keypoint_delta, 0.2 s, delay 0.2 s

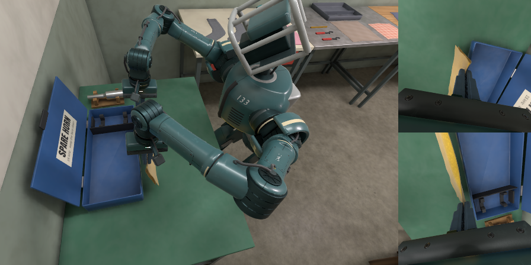R -169 591 543, -12 99 -3, -96 -12 -24, 2. L -112 591 326, -11 99 -3, -96 -11 -24, 2. Base. Camera 1573, 7 80 60, 100 -9 0

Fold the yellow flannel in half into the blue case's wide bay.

R435534480489500498481496496 L434538480485495496493499498 B500500500
